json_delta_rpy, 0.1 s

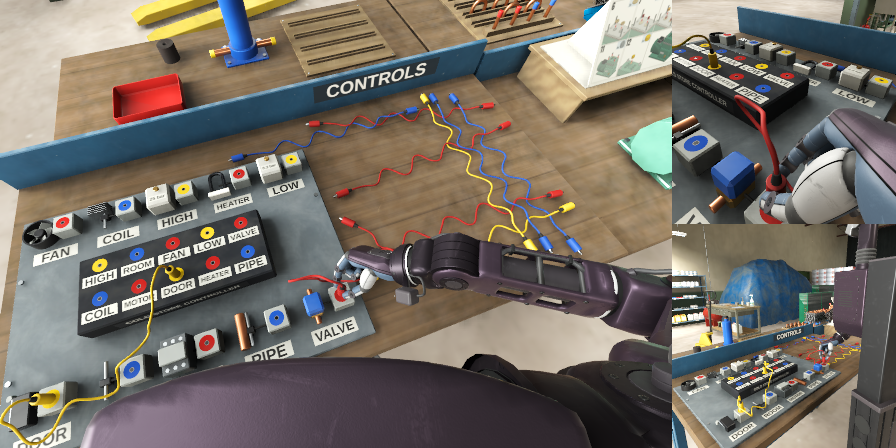R 266 -14 79, -38 47 -79, 78 63 0, 4, tips 13 28 104, 13 51 105, 6 38 53, -9 35 47, -18 35 43. Base. Head 0 62. Camera 114 -3 605, 47 0 -88, 0 -100 0

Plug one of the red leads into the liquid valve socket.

{"arm": {"position": {"x": 0.0, "y": 0.0, "z": -0.7}, "grip": 0.00}}
